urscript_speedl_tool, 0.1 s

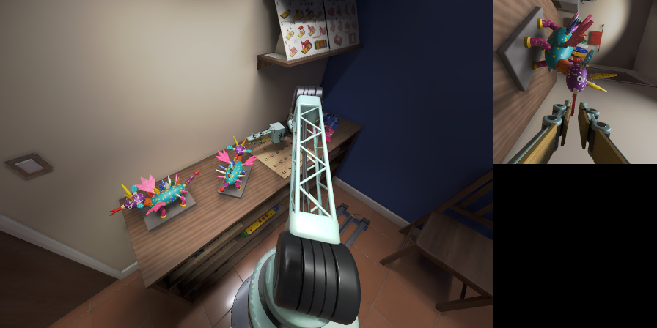R 28 654 894, -91 0 -42, 0 -100 0, 16. Camera 832, 0 70 71, 100 0 0

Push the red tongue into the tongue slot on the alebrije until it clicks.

speedl(in_tool([0.079, 0.126, -0.051, -0.02, 0.02, -0.01]), a=5)
rq_move(174)
